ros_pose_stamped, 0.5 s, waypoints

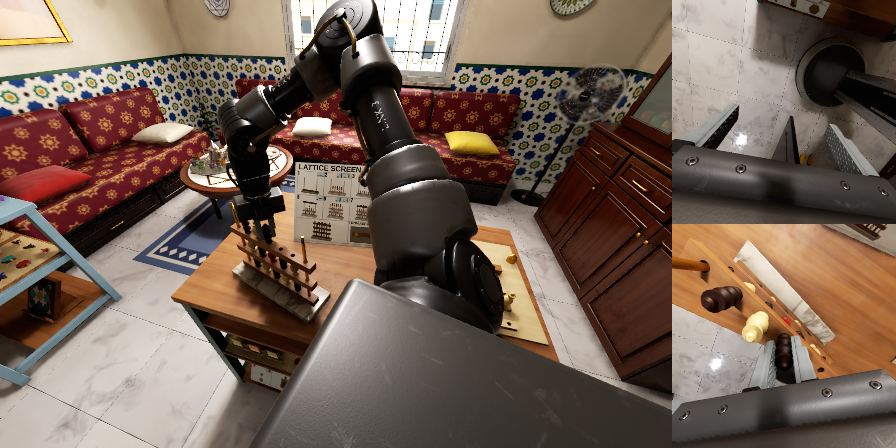R 481 -410 1007, 0 0 -100, -60 -80 0, 20. L 377 87 1078, 0 0 -100, -97 -22 0, 110. Base. Head -62 40. Camera 91 -75 1442, 36 -68 -64, -88 -47 0
right_pose: {position: {x: 0.4808, y: -0.4104, z: 1.0073}, orientation: {x: 0.949, y: -0.315, z: -0.001, w: 0.001}}
right_gripper: {position: 0.0196}
left_pose: {position: {x: 0.3766, y: 0.0873, z: 1.0782}, orientation: {x: -0.782, y: 0.623, z: -0.001, w: 0.000}}
left_gripper: {position: 0.1100}
base: {forward: 0.0000, left: 0.0000, turn_left: 0.000}
head: {pan: -1.077, tilt: 0.696}

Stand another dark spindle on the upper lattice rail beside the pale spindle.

right_pose: {position: {x: 0.4806, y: -0.4101, z: 1.0006}, orientation: {x: 0.949, y: -0.315, z: 0.000, w: 0.000}}
right_gripper: {position: 0.0356}
left_pose: {position: {x: 0.3762, y: 0.0874, z: 1.0783}, orientation: {x: -0.782, y: 0.623, z: -0.001, w: 0.000}}
head: {pan: -1.076, tilt: 0.697}
